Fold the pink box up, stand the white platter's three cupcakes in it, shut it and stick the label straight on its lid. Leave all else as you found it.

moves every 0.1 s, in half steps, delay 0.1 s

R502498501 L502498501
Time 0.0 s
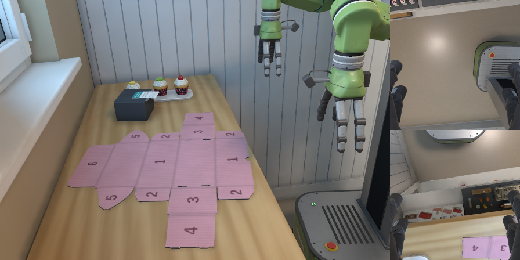C527 R559596539500600500497500400126t518426647i518574647m482574647r482426647e625549577 L578600428500600500503500600126t518574647i518426647m482426647r482574647e632548483

hold
Le500518500
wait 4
B500501500
B501506502
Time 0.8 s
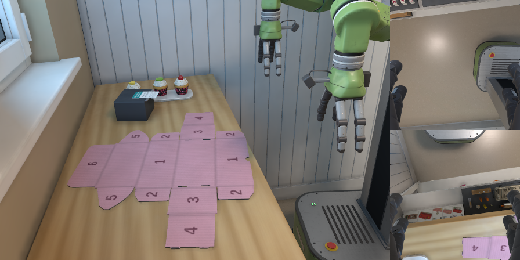C527 R559596539500600500497500400126t518426647i518574647m482574647r482426647e624549577 L578600428500600500503500600126t518574647i518426647m482426647r482574647e632549482

Le500520500 B503516505
Le498530499 B505528509
B506538512
B507547515
B508553518
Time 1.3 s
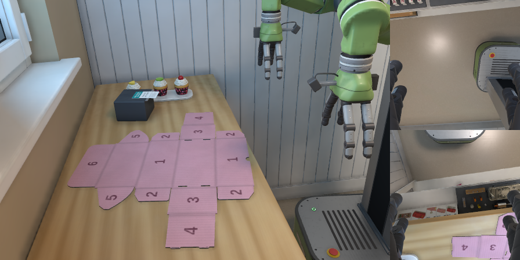C527 R557596528500600499500499400126t518426647i518574647m482574647r482426647e622549566 L578600418500600499501501600126t518574647i518426647m482426647r482574647e631550472

B509557519
R504500502 B509559519
B509559519
B509556519
B508550517
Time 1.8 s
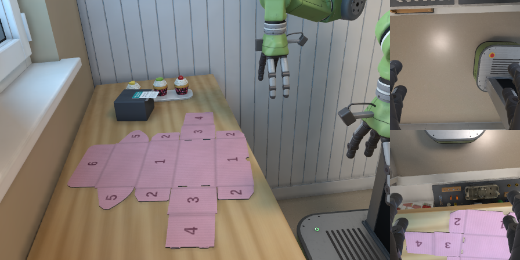C527 R553596491500600500506500400126t518426647i518574647m482574647r482426647e615549535 L581600382500600500494500600126t518574647i518426647m482426647r482574647e630550441

B507544514
B506536512
B504526509
B502514505
hold
